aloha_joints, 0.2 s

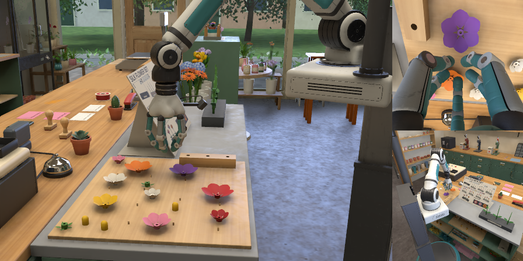R joints -52 45 93 0 42 -16, 418 452 99, 0 -1 -100, 38 92 -1, 28, tips 0 -22 147, 21 -6 147, 13 18 147, -12 18 147, -21 -7 147. Torso joints 822. Base. Camera -220 1408 484, 47 -83 -29, -87 -50 1
[-0.901, 0.790, 1.629, -0.007, 0.726, -0.274, 0.18, 0.000, -0.022, 0.147, 0.021, -0.006, 0.147, 0.013, 0.018, 0.147, -0.012, 0.018, 0.147, -0.021, -0.007, 0.147, 0.822, 0.000, 0.000, 0.000]

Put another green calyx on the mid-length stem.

[-0.960, 0.919, 1.437, 0.002, 0.784, -0.296, 0.18, 0.000, -0.022, 0.147, 0.022, -0.007, 0.147, 0.013, 0.018, 0.147, -0.012, 0.018, 0.147, -0.021, -0.006, 0.147, 0.822, 0.000, 0.000, 0.000]
